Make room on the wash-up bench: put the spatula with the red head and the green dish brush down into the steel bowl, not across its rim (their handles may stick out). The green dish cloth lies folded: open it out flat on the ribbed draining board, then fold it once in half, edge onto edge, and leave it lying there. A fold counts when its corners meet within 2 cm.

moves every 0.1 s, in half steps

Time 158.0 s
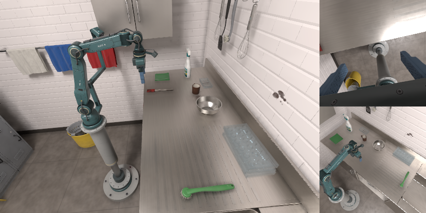C539 R468610453500600500506500400110

R500500500500500500491
R504508511
R510518527500500500473
R519534551500498500500
R527548572500498500482
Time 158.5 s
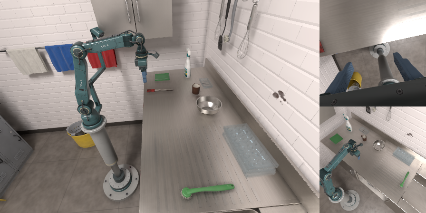C539 R471615460500600500507500400073

R534556585500498500500
R535560591500498500489
R536562595
R536562595502500498495
R536562593
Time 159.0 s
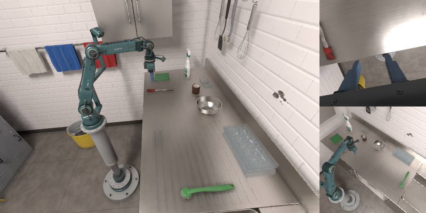C539 R480630483500600500508500400050

R535560591
R534558585500502500500
R530552577
R530552577500504500500
R532554585502504498500
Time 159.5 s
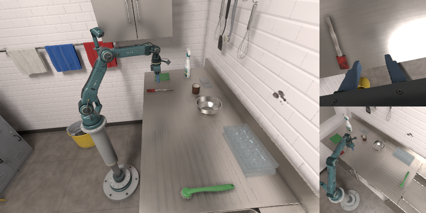C539 R488644504500600499506499400050

R535560591502504498500
R536562593502506498500
R536562593500508500500
R536562593500508500500
R532556583500506500500
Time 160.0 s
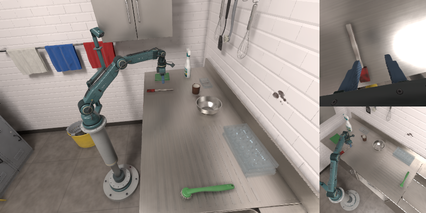C539 R497660527501600499500499400050

R526544566502504498500
R524534554502504498500
R517530543502504500500
R509522533
R505514525502502500500
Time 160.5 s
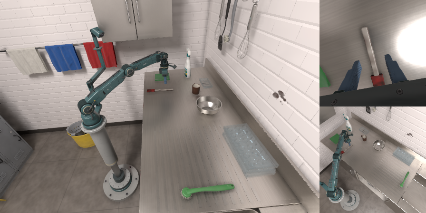C539 R502667539501600500497500400050

R508510521
R508508511
R506504501498500500500
hold
hold
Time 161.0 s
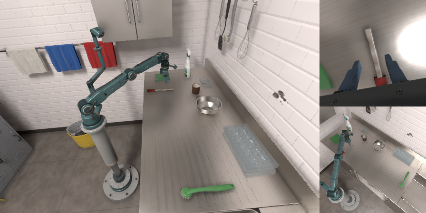C539 R503669541501600501497501400050

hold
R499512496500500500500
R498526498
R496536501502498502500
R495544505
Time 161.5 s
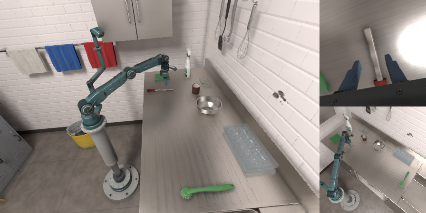C539 R502674541501600501497502400050

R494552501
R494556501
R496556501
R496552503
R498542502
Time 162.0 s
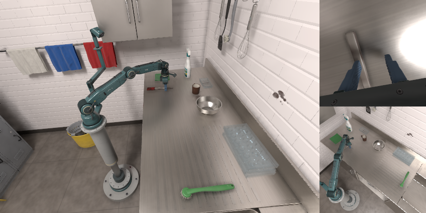C539 R501687541500600502498502400050

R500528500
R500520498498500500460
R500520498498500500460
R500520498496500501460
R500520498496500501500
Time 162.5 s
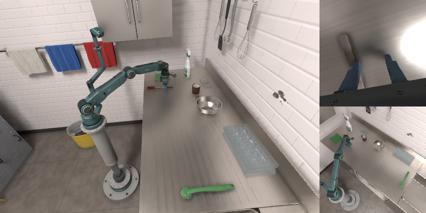C539 R501688541501600504498504400046

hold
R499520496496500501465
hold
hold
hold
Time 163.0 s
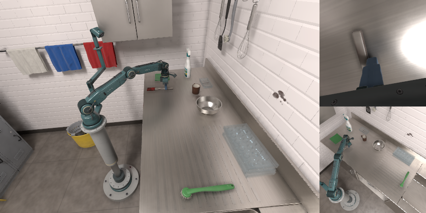C539 R502687541501600504498504400000

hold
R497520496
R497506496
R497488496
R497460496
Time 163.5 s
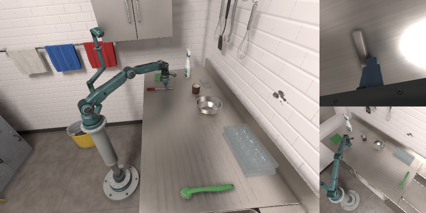C539 R501686541500600502498502400000

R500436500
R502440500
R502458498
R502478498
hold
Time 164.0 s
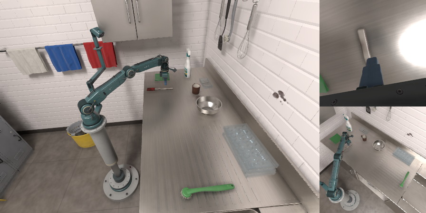C539 R502675541501600502498502400000

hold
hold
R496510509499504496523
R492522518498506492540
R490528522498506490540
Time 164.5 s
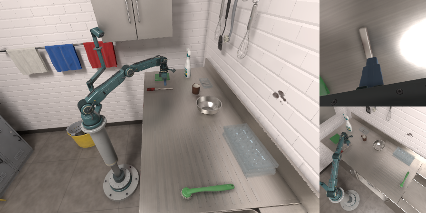C539 R501678543504600501495501400006

R493530518500506490540
R497530515500506492533
R498532511501504494500
R499532506
R502530502
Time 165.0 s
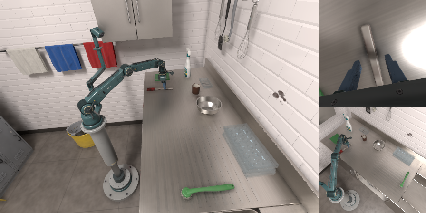C539 R500686546509600501492502400050

R504528499
R502526500
R500516500
hold
hold
R500500500500500500460
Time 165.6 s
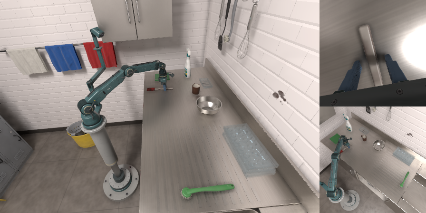C539 R500690546509600501492502400050

R500500500500500500460
R500500500500500500460
R500500500500500500460
R500500500500500500473
hold
R500496500
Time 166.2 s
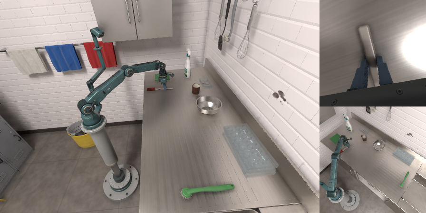C539 R500690546509600501492502400019

R502482500
R502462500
R500444500
R500436498
R500444498
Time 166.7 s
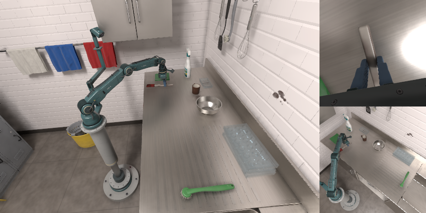C539 R501678546509600501492502400019

R500460500
R500480500
hold
hold
hold
R515488485497492496500
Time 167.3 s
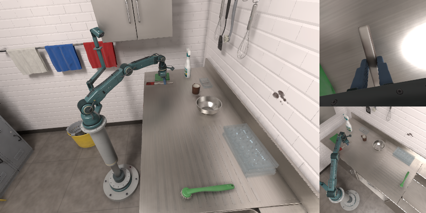C539 R501675546509600501492502400019

R532476467496484491500
R551464451495476485500
R559456441492470479500
R565454437489466478500
R565454437490464480500
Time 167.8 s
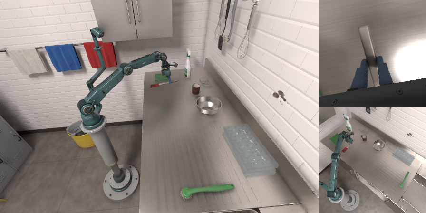C539 R513666534522597499514496401019

R563460442490464480500
R562464444491466477500
R559468451491466477500
R560472453492466479500
R560476455490466480500
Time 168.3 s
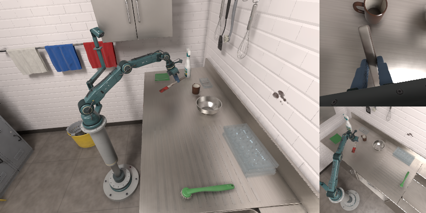C539 R528657520540592501541483410019

R558478457489466478500
R557480460489466478500
R557480460489466478500
R557480460491468477500
R557480461491468477500
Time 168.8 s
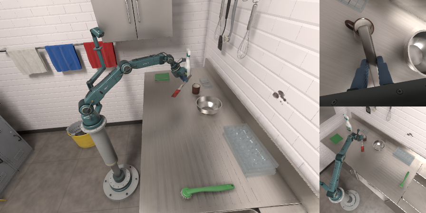C539 R543652509556583507560466428019

R555480462489466478500
R557478461489466478500
R557480460489466478500
R555480462490468480500
R555480462489466478500
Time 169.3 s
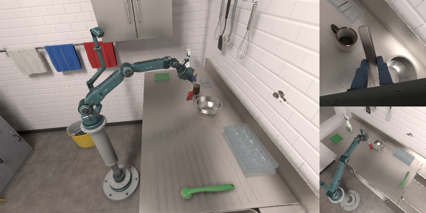C539 R557647499567572518570448451019

R555482462491466477500
R555502462495468477500
R555526468501468477500
R546552478507474482500
R538566486511480485500
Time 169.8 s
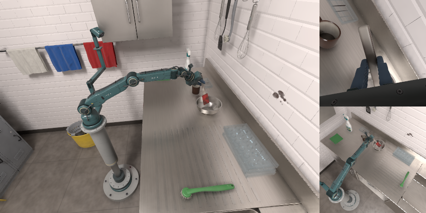C539 R569649492572561533569434471019

R527568492512486489500
R519560494511490494500
R512546500507496496500
R508534500506498499500
R502518502
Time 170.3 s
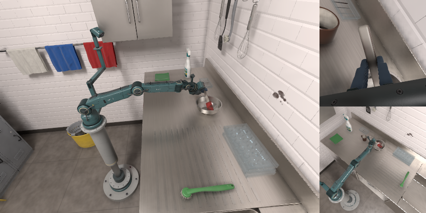C539 R575664490572552545567432472019

hold
hold
hold
R500500500500502500514
hold
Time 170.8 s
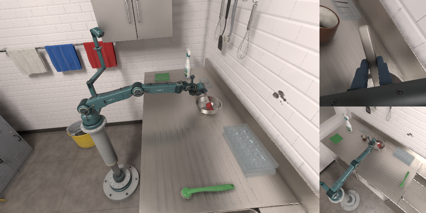C539 R575665490572552546567432471019

R500500500500500500500
hold
hold
hold
R498498498
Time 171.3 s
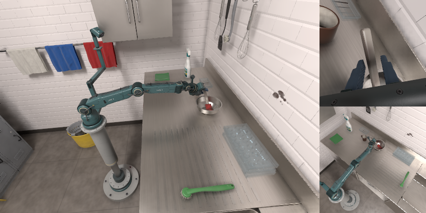C539 R575665490572552546567432471033

R486486491
R474472481
R456458466500502500500
R446452456500502502503
R444454436501508504500
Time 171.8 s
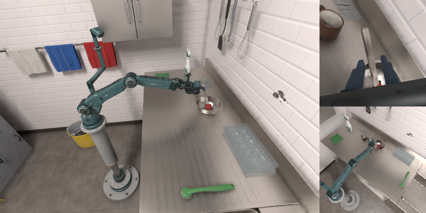C539 R566656483573552545567432470033

R446470415501516506506
R449484394502524508500
R452494387502528508510
R457498384504530509500
R458498386504530509500
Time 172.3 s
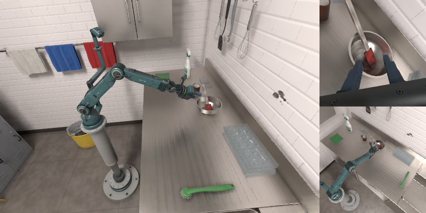C539 R553653456577556530563438454043

R459500384504530509500
R459502382502528510505
R461504381502528510500
R465504383502528508500
R467504380502528508500
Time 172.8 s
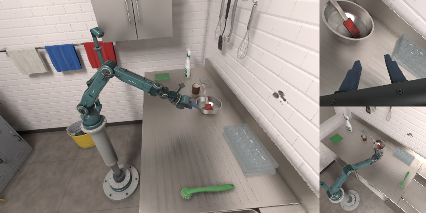C539 R544653429578561514555443439048

R469508380502526508503
R471510379504526507500
R473512381504524507500
R477512380502524508500
R479514380502524508500
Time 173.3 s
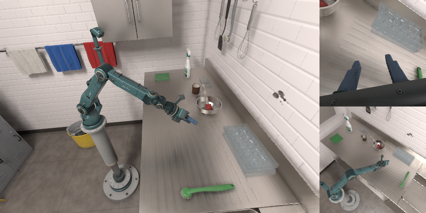C539 R536656396575566497543448426051

R481516379502524508500
R481516379501522506503
R481516379503522505500
R481516377503522505500
R479516380502522508500
